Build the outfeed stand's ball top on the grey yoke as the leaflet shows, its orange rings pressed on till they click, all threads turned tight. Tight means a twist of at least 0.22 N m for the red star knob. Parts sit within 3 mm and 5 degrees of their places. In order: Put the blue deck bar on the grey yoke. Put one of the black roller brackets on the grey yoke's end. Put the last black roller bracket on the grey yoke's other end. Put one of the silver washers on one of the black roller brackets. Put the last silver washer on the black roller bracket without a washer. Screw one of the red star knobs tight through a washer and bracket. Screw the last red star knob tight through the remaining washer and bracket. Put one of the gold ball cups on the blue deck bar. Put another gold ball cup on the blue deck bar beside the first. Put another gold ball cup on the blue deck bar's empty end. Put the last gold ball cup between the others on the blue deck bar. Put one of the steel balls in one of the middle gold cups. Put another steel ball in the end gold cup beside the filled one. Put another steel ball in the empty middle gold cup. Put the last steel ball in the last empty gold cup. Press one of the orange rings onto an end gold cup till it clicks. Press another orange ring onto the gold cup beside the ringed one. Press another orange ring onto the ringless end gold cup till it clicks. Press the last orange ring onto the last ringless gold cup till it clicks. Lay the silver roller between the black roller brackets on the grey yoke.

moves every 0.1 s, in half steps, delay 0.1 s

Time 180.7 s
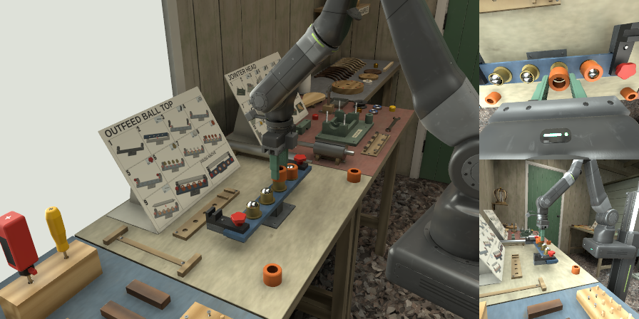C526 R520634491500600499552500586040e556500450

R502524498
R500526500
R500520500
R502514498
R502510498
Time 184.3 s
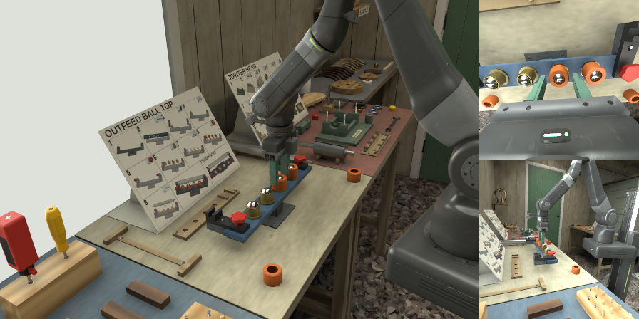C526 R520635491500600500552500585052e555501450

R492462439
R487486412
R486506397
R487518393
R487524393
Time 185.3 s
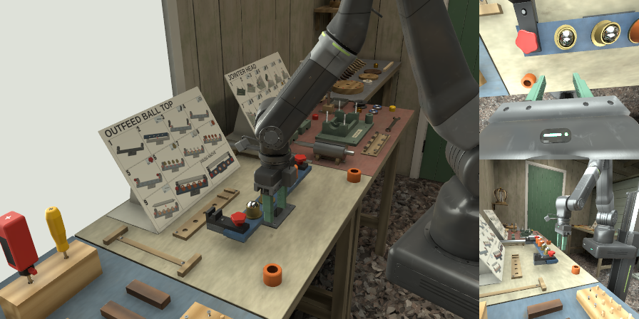C526 R513636444500600500552500585055e553496423

R488538408
R488542418
R491542441
R497538465
R499522485
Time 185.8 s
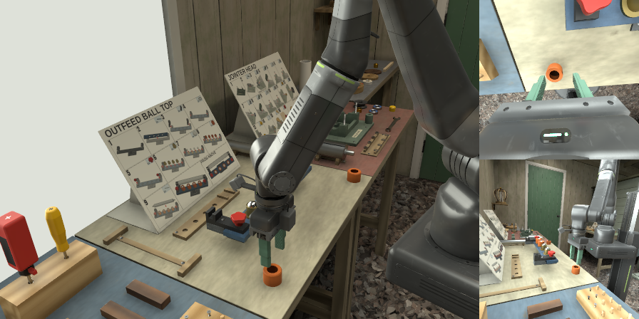C526 R510646421500600500552499585055e544502409

R501506496
hold
hold
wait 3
R502500502
hold
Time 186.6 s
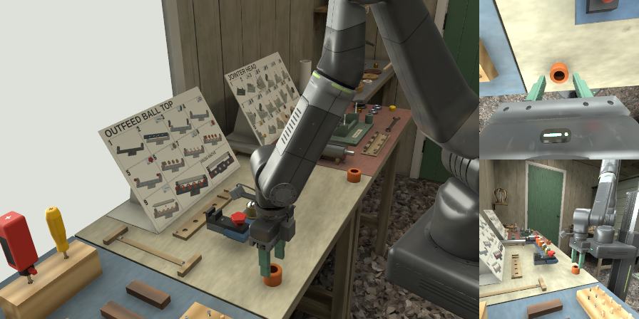C526 R510649419500600500552500585055e541504407

hold
hold
R502512500
R500526500
R500532500
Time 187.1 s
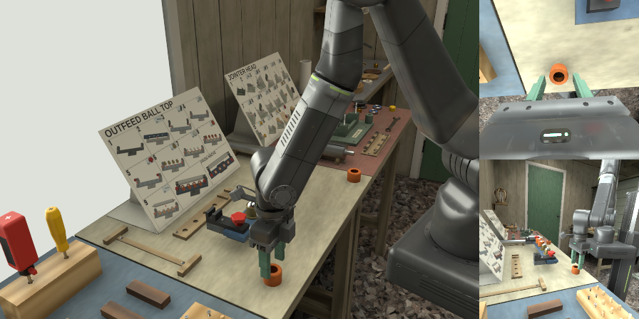C526 R510651420500600500552500585055e540505407

R502528500
hold
R502504500
hold
R502498500500500500475
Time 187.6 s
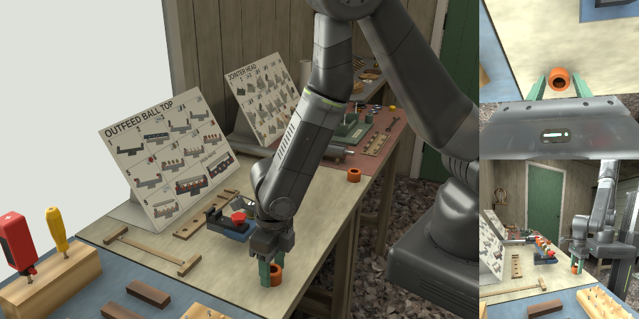C526 R510656420500600500552500585055e535509407

R502498500
hold
hold
hold
hold
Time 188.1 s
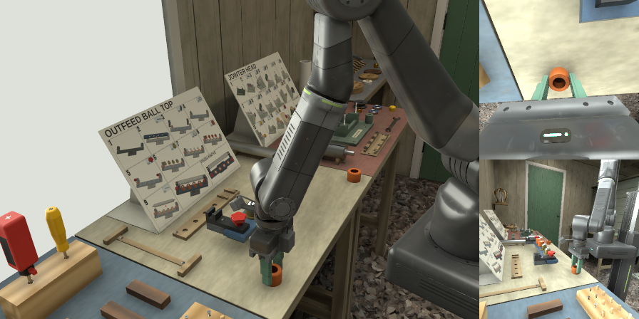C526 R510656420500600500552500585040e535510407

R502488500
R502468502
R500444510
R498424520
R495418534
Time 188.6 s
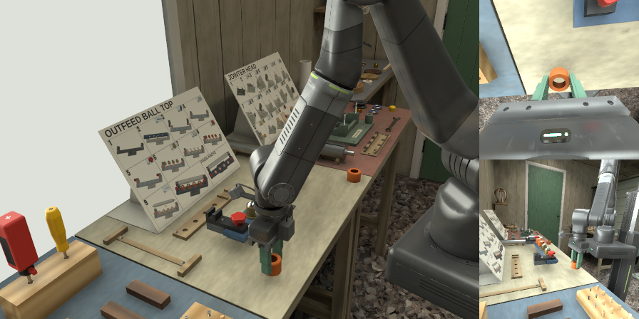C526 R509648421500600500552500585040e541505408

R492422549
R487436567
R484450578
R485464587
R484474589
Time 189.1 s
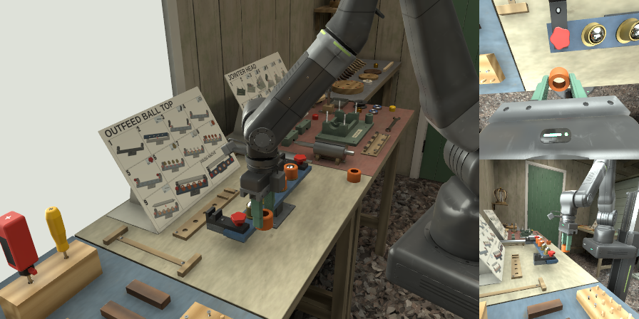C526 R506630438500600499552501585040e554495418

R484482589
R485490585
R489502567
R491516543
R496518522
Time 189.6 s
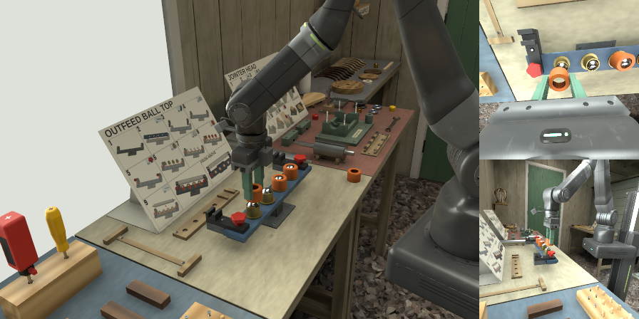C526 R501628459500600499552500585040e553497429

hold
R502500500
hold
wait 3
R504498499
hold
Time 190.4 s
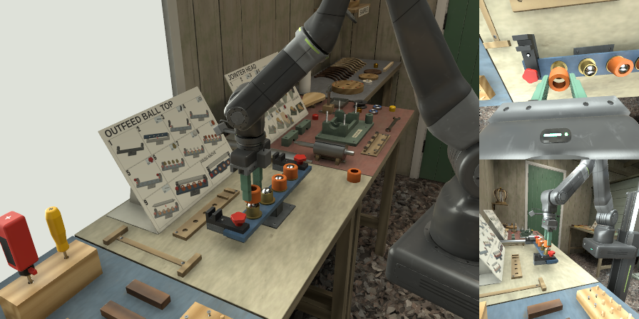C526 R501630461500600500552500585040e550499431

R502498498
hold
hold
R502504498
R502510498
R502514500
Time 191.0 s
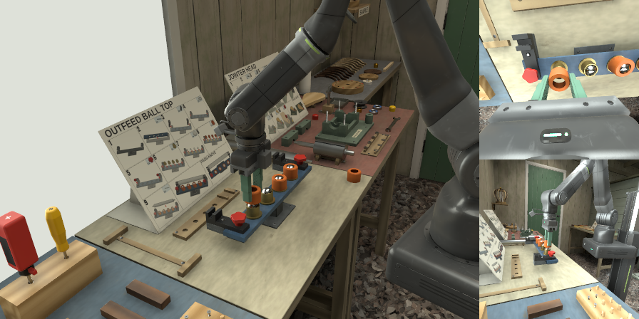C526 R501631460500600500552500585040e550499431

R502516500
R502518500
R502522498
R502524498
R502524500
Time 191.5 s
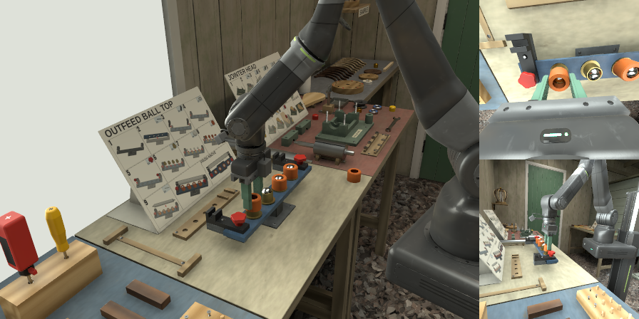C526 R501636460500600500552500585040e547501432

R502520500
R502514500
R502508498
R502514500
R502518500
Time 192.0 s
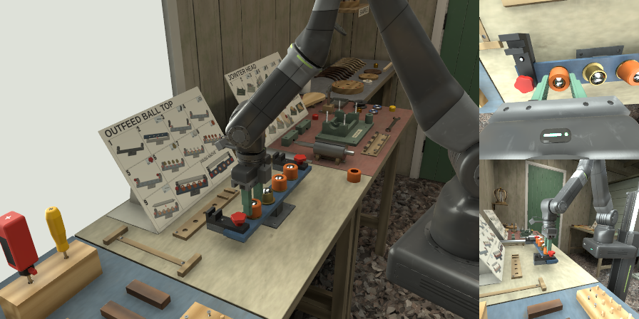C526 R501640460500600500552500585040e544504433

R502520500
R502520500
hold
R502512500
R502504500
R502496500
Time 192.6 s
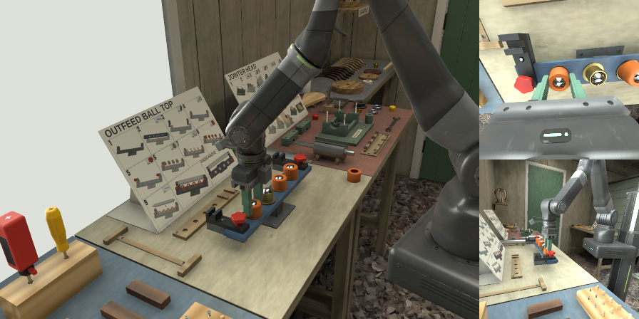C526 R501640460500600500552500585040e543504433

R502488500
R502486498
hold
hold
hold
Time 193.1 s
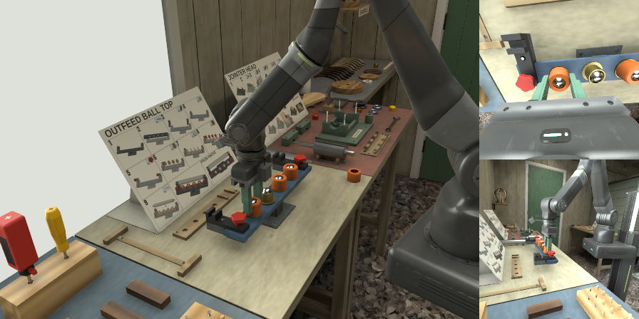C526 R501638460500600500552500585040e545503433

R502506500
R502512500500500500512
R502508500
hold
hold
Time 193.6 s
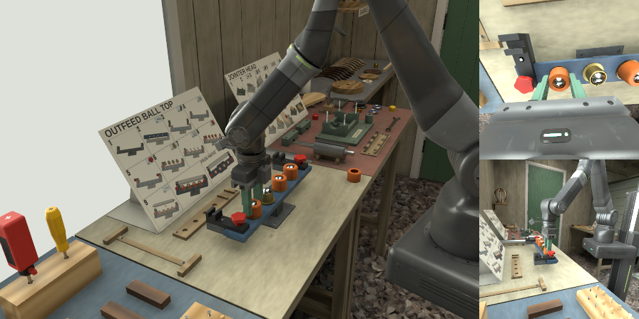C526 R501640460500600500552500585040e543504433

hold
hold
R502494498
R504476499
R504454501
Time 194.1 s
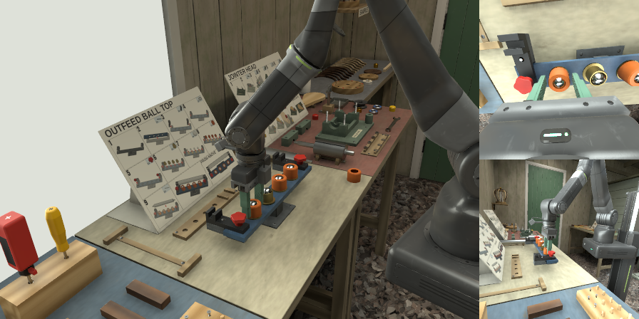C526 R501640460500600500552500585052e543504433

R511442506
R521442517500500502503
R544456535
R567474552
R579494563
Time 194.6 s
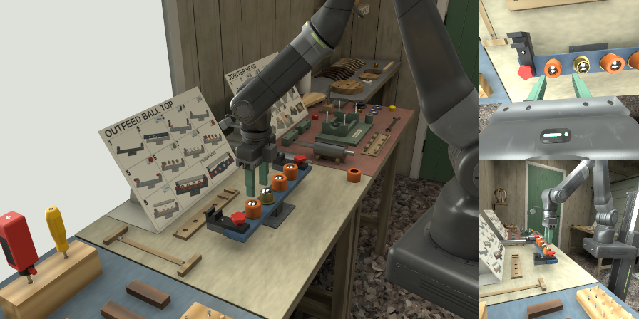C526 R506627464499600500552501585052e555496433

R583506566
R581514565
R581518565
R581520563
R581520563
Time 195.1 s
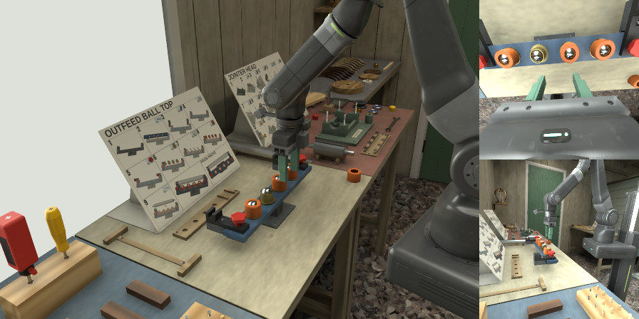C526 R527629482499600499552501585055e563494443

R581520563
R581520565
R581522565
R579522565
R579520563
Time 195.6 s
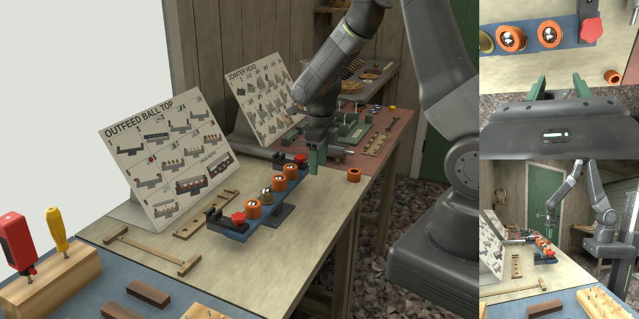C526 R549634500499600499552501585055e569496457

R579520563
R577522562
R574526560
R568530557
R563534550
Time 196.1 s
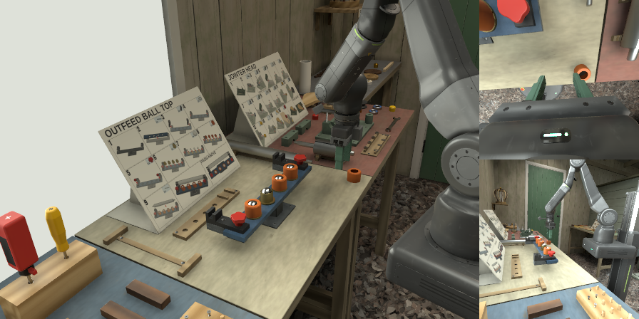C526 R570641518499600499552501585055e577502473

R546536536
R529532520
R513518509
hold
hold
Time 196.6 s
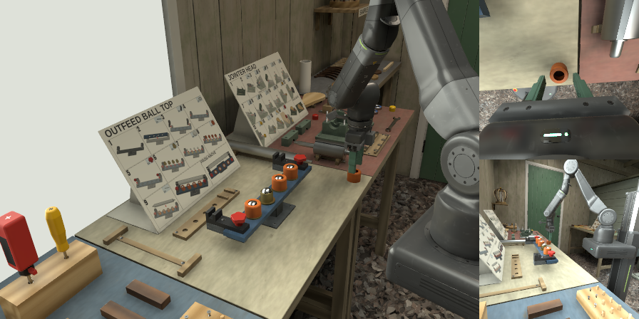C526 R581649527499600499552501585055e581508484

hold
hold
hold
R498498498
hold
R499498496
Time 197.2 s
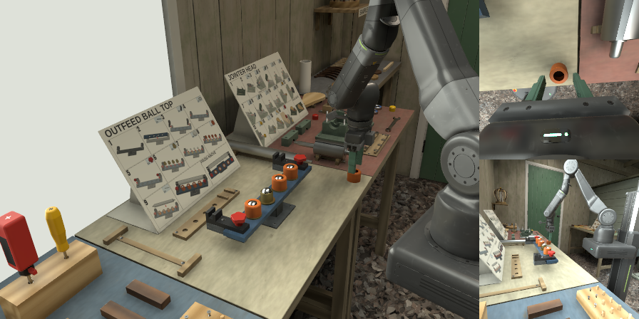C526 R580649527499600500552501585055e581508484

hold
hold
hold
R500514498
R500528498
R500532500
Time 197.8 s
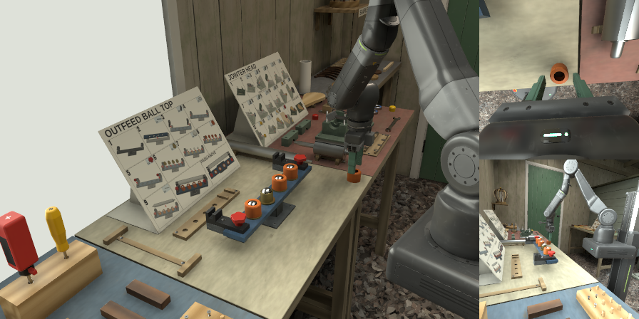C526 R580650526499600500552501585055e580509484

R500526498
R501514496
R500504498
hold
R500498498500500498475
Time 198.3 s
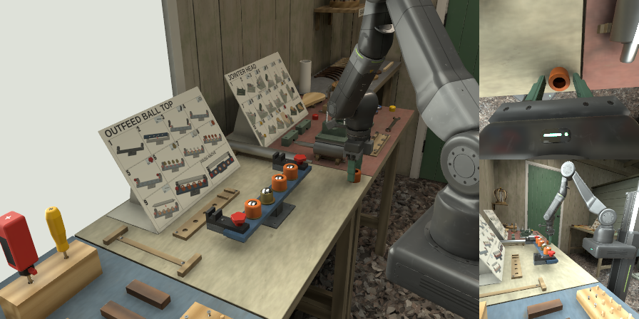C526 R580656526499600500552501585055e579513488

hold
hold
hold
hold
hold
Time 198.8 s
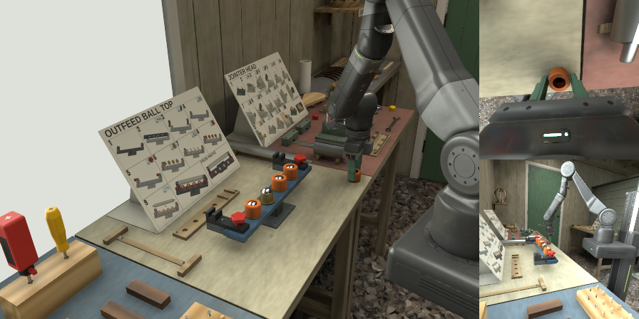C526 R580656526500600500552500585040e579513488

R498496498
R495478495
R486456487
R467444473
R445440458
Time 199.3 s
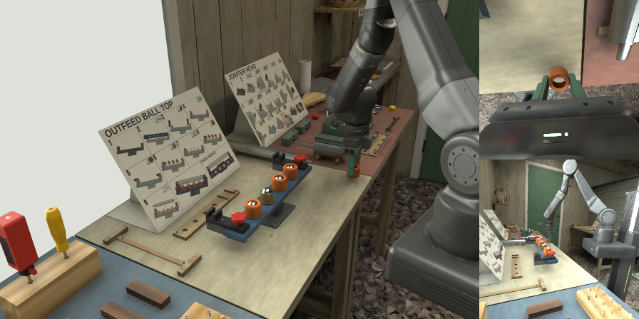C526 R578650525500600500552500585039e579510484

R432446452
R426456444
R422464443
R422470441500500502500
R422472441
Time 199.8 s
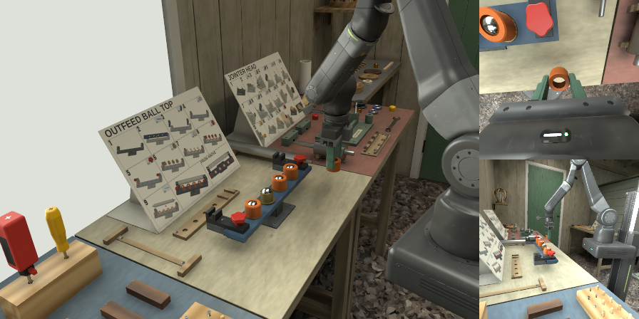C526 R558638511501600500552500585039e572500467

R420474441
R420474441
R422474441
R422474441
R422474443
